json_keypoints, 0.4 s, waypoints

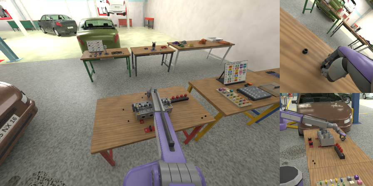R 903 -192 17, 0 0 -100, 100 -6 0, 7, tips 15 36 122, 24 62 123, 6 55 123, -9 31 78, -18 32 69. Base. Camera 38 150 905, 72 -18 -67, -25 -97 0
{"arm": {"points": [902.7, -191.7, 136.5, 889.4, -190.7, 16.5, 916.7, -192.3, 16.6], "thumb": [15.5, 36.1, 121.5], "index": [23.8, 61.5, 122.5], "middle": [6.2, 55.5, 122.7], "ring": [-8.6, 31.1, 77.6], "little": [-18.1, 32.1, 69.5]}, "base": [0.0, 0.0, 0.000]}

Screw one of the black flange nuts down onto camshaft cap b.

{"arm": {"points": [902.7, -191.7, 136.6, 893.0, -191.0, 16.5, 913.0, -192.1, 16.6], "thumb": [15.9, 42.1, 120.0], "index": [23.3, 60.1, 122.3], "middle": [6.3, 51.3, 121.3], "ring": [-8.5, 29.6, 72.0], "little": [-16.3, 30.1, 62.9]}, "base": [0.0, 0.1, 0.000]}
